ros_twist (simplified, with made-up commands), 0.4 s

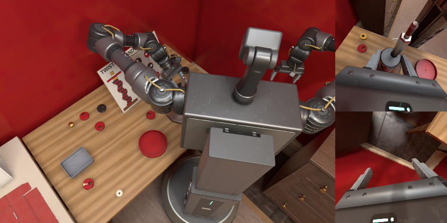R 505 -329 187, 0 0 -100, 0 100 0, 110. L 346 213 225, -37 -65 -67, -87 50 0, 54. Base. Camera -400 162 1210, 50 9 -86, 16 -99 -1

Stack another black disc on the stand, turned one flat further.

right_twist: {linear: {x: 0.000, y: 0.000, z: 0.000}, angular: {x: 0.00, y: 0.00, z: 0.00}}
right_gripper: {position: 0.110}
left_twist: {linear: {x: 0.000, y: 0.000, z: -0.107}, angular: {x: 0.00, y: 0.00, z: 0.00}}
left_gripper: {position: 0.045}
cmd_vel: {linear: {x: 0.000, y: 0.000}, angular: {z: 0.000}}
